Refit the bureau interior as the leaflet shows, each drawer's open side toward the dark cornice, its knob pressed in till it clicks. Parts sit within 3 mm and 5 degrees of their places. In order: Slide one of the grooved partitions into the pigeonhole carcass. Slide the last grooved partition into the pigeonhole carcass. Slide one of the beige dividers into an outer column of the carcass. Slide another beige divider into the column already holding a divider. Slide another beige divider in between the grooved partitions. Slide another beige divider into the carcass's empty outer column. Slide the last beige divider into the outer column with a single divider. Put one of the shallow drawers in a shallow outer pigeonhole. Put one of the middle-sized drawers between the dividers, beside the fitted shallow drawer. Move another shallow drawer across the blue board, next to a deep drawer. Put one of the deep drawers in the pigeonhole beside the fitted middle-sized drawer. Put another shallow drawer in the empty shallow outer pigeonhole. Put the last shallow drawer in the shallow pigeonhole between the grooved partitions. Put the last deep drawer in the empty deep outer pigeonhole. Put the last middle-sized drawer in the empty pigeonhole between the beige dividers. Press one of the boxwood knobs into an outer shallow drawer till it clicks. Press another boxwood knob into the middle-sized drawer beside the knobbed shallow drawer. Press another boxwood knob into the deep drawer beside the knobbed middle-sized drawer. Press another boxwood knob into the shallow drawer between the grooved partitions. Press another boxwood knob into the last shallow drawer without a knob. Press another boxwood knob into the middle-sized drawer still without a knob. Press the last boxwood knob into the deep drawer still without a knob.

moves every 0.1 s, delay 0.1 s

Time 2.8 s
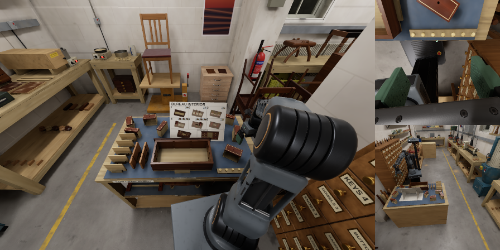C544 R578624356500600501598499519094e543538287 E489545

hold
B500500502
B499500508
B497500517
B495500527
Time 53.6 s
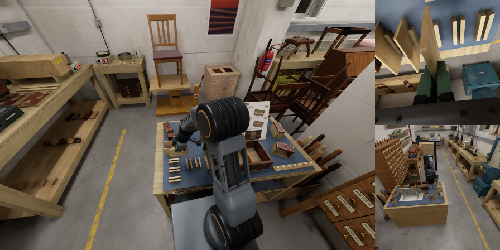C544 R490656363472596497514501401005e525546308 E489545

R551491497
R552495497
R552496498
R553496498
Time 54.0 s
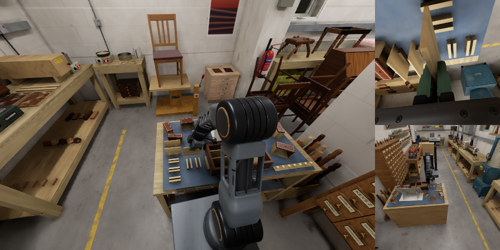C544 R510652362472596497514501401005e532543305 E489545

R553497498
R552497497
R552497498
R552497498
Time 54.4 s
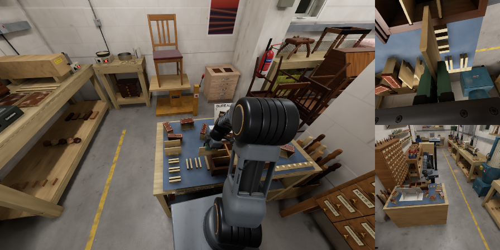C544 R533651361472596497514501401005e539543303 E489545

R553497498
R553497498
R552497498
R552498498
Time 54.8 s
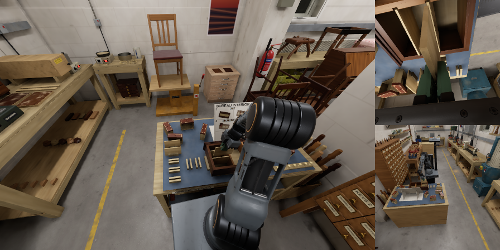C544 R555649360472596497514501401005e547543303 E489545

R550501498
R545505498
R533512499
R522516500
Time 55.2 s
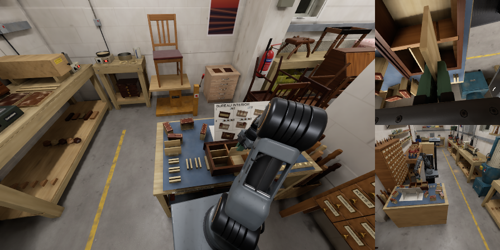C544 R576649359473596497514500401005e556546305 E489545

R511511500
hold
R500500500
hold
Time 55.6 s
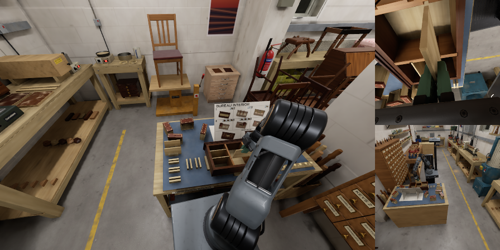C544 R582654359473596497514500401005e560549308 E489545

hold
hold
R500505500
R500510501
R500512501
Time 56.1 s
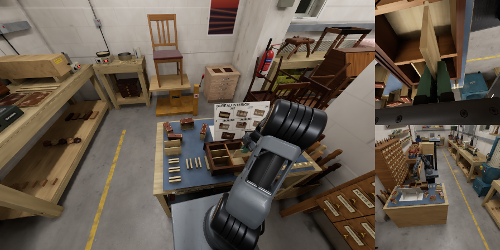C544 R582654359473596497514500401005e560549308 E489545

R500510500
R500506499
hold
R500500500
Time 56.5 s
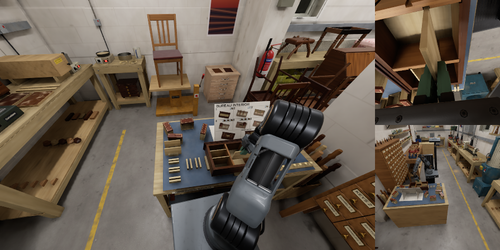C544 R582659359473596497514500401005e562551310 E489545

hold
R500502500
R500513500
R500525500
R500533500
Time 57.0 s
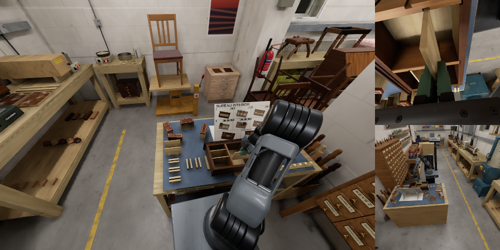C544 R582661359473596497514500401005e563552311 E489545

R500534500
R500528500
R500520500
R500510500
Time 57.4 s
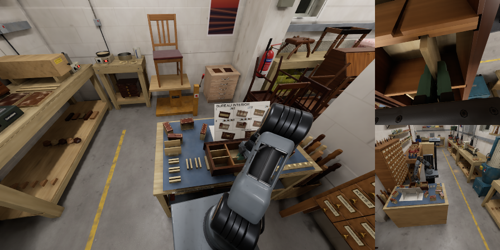C544 R582675359473596496514500401005e567559318 E489545

R500503500500500500514
R500500500500500500510
hold
hold
